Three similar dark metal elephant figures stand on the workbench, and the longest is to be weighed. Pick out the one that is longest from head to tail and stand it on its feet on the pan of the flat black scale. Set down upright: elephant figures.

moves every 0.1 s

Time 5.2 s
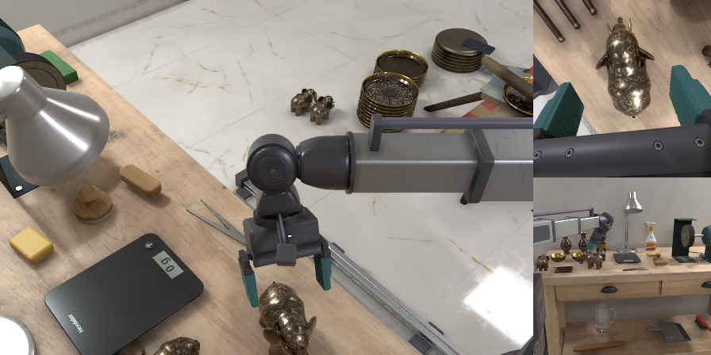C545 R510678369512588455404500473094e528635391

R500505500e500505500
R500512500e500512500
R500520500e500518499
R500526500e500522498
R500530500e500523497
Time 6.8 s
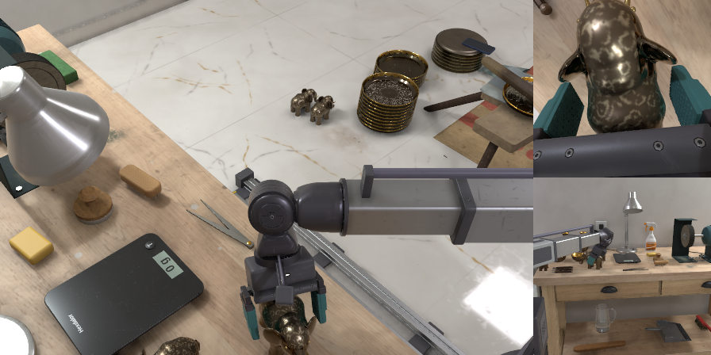C545 R510699369512588455404500473094e528656391

R499500495500500500460
R499500496500500500460
hold
R500500500500500500460
R500500500500500500460
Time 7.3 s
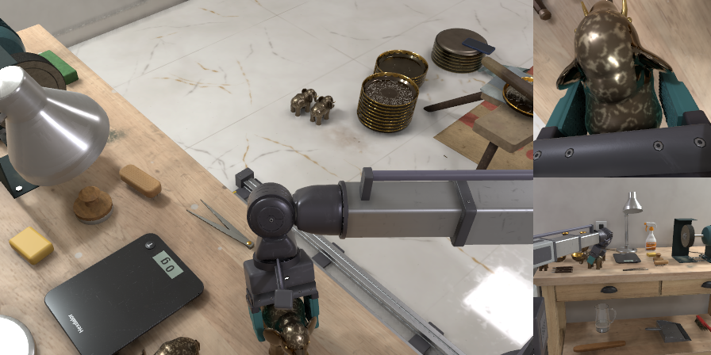C545 R509699368512588455404500473073e528656390

R500500500500500500460
R500500500500500500490
R500500500500500500490
R500500500500500500490
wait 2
R500497500
R500491500e500491500
R500482500e500483500
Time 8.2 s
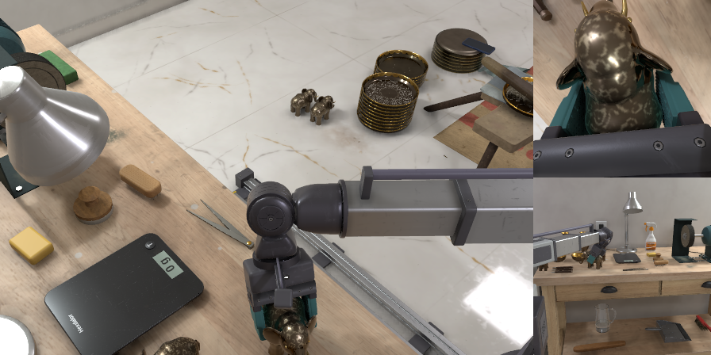C545 R509699368512588455404500473067e528655390

R500475500e499478501
R500472501e499477502
R500474501e500477502
R500480501e500481500
Re501490498
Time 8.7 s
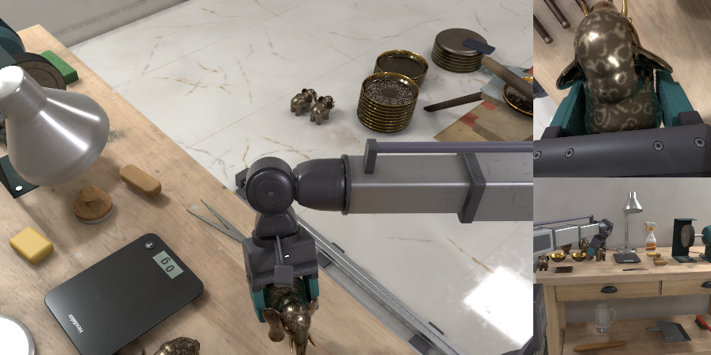C545 R509686368512588454404500473067e528643390

hold
hold
R493500508500505500500
R485499517500511500500
R474499526500516500500
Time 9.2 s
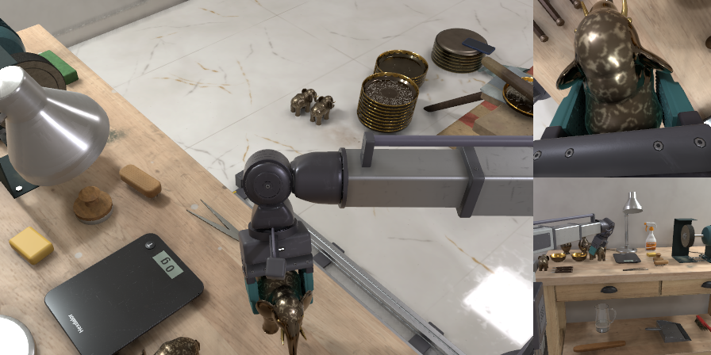C545 R507686370510588454402500478067e526642393

R465499531500521500500
R459500531500523500500
R456500528500523500500
R453500523500523500500
R451500519500524501500
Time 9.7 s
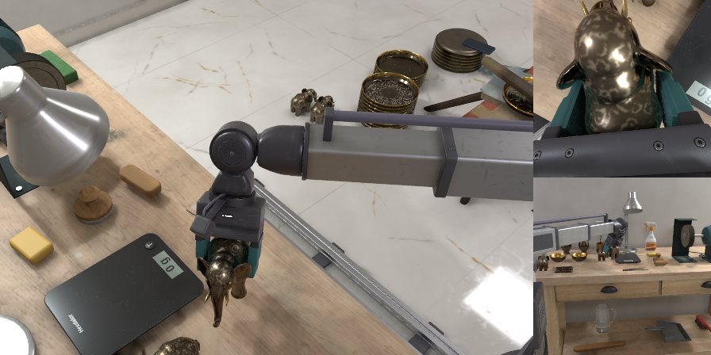C545 R484685386491588454402501522067e513642406

R450500513500524501500
R449500507500524501500
R448500501500523501500
R448500496500523500500
R450499491500523500500
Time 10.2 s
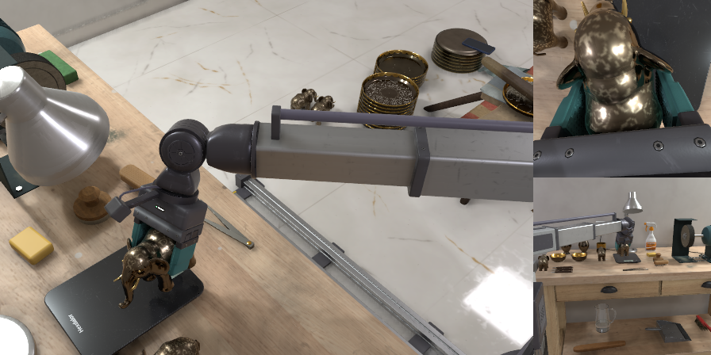C545 R457686390472588462421501561067e495642406

R452499487501523501500
R461499486501519501500
R472498489500514501500
R486498494
R496499497500502500500
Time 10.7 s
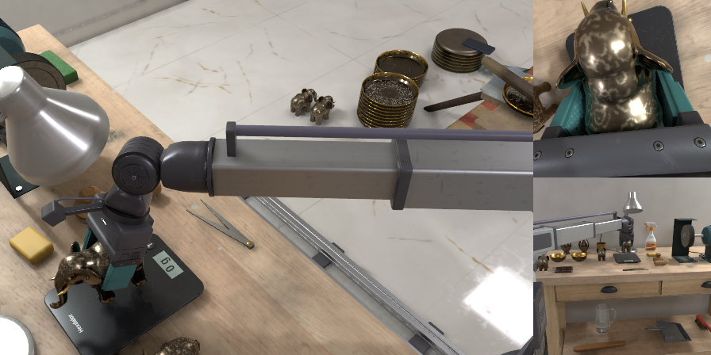C545 R438685385462588473442500581067e482642397

hold
hold
hold
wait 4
R501502500e502504500
R501508500e502510500
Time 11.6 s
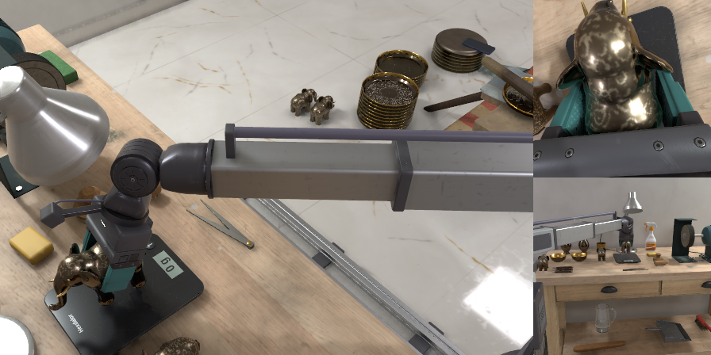C545 R439686384462588473442500582067e482643397

R501516500e501516500
R501521500e501521500
R501520500e501522500
R500513500e501515500
Re500507500
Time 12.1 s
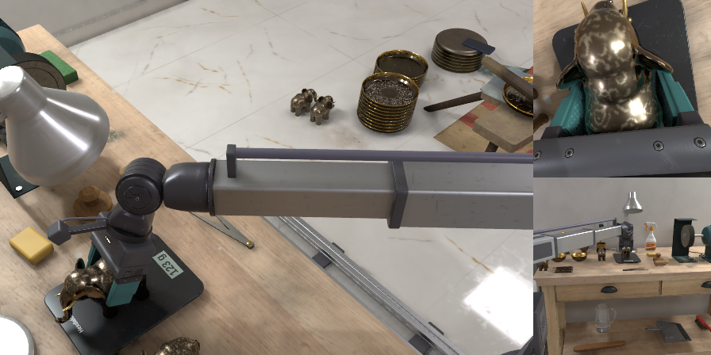C545 R439695384462588473442500582067e482652397

hold
hold
hold
R501501500500500500527
hold
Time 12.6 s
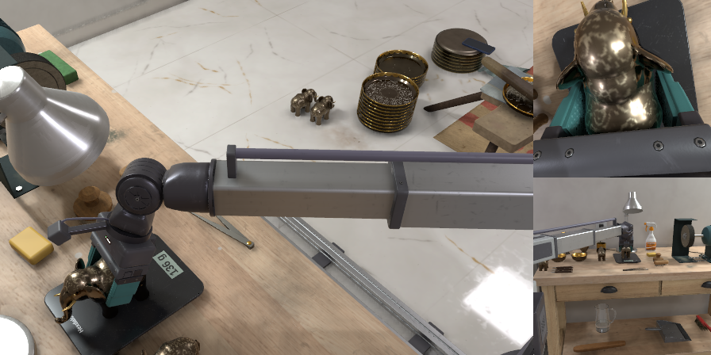C545 R439695384462588473442500582067e482652397

hold
hold
hold
hold
R500500501
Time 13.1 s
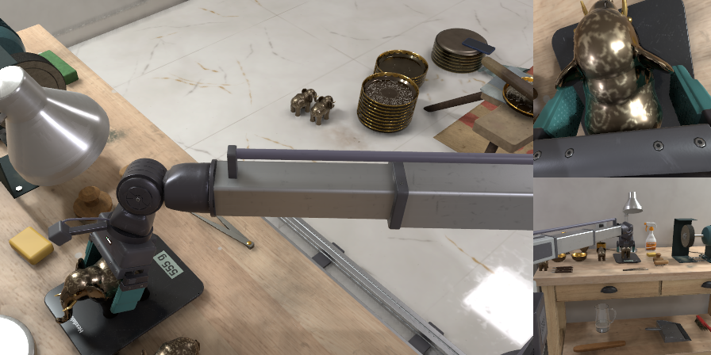C545 R439695384462588473442500582094e482652397

R506500505
R515500511
R526499518
R534500524
R538500528
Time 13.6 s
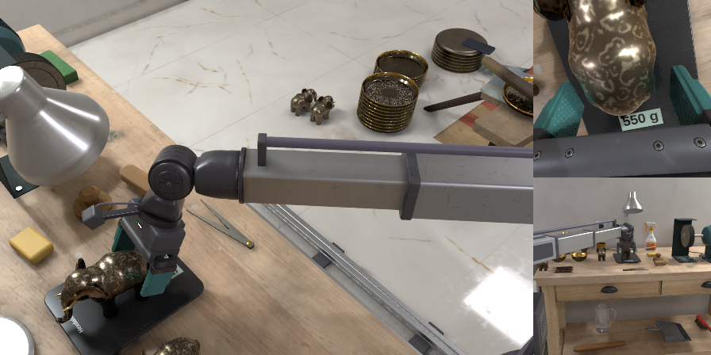C545 R451695393462588473442500582094e492652403

R538500528
R539500528
R539500528
R532500523
R524500517
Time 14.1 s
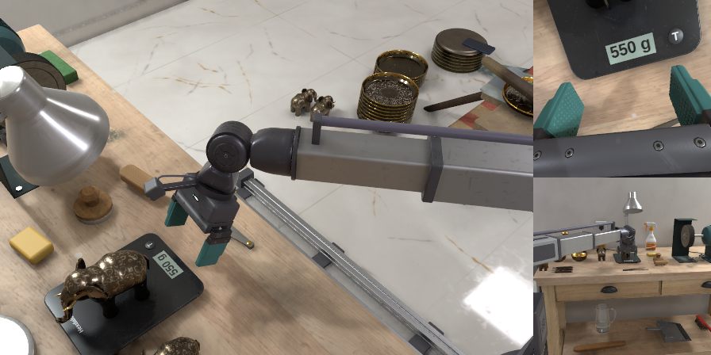C545 R470695406462588473442500581094e512652415

R513500509
hold
R500500500
hold
hold
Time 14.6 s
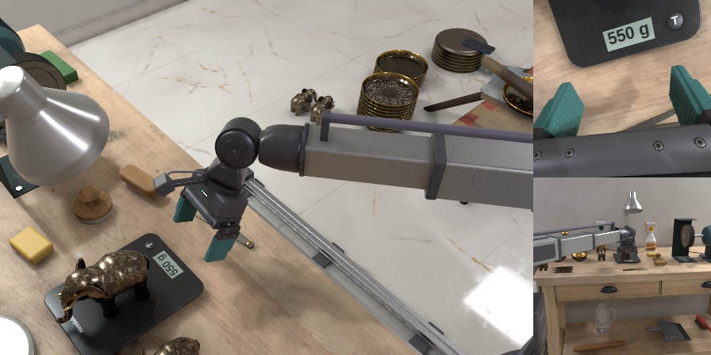C545 R472695408462588473442500582094e516652417

hold
hold
hold
hold
hold
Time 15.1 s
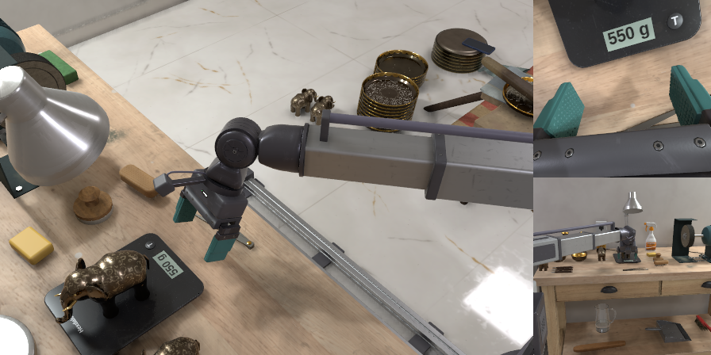C545 R472695408462588473442500582094e516652417

done
